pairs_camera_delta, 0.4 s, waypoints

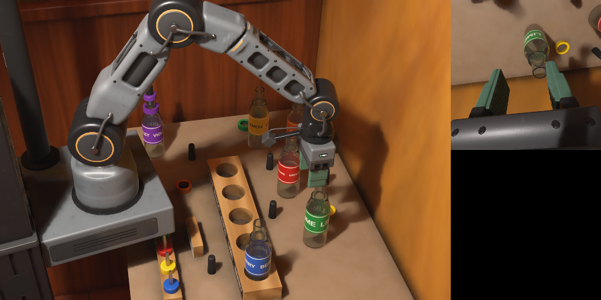R 190 49 1429, 0 78 63, -20 -61 76, 50. Base. Camera 1178, 0 -78 -63

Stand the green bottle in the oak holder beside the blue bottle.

position x=+27 y=+6 z=+36 rotation rx=+0.0 ry=+0.4 rz=+0.3 | base forward=+0 left=+0 turn_left=+0.0
